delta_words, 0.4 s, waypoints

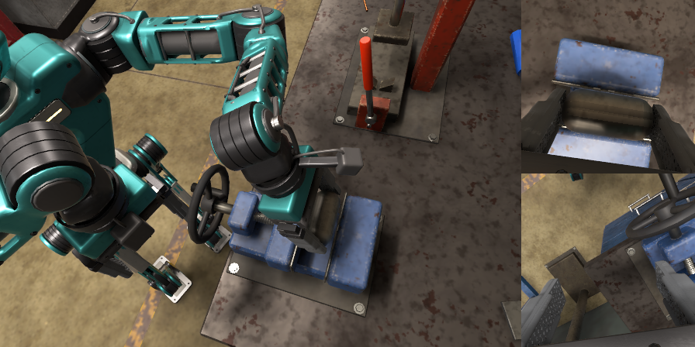R -211 439 135, 0 100 0, 64 0 77, 94. L 29 495 174, 41 90 -13, -32 0 -95, 84. Camera 680, -11 89 45, 99 13 0

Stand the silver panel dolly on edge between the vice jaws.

R left 1 tipaway 0 L left 1 down 23 away 1 tipaway 0 close 24
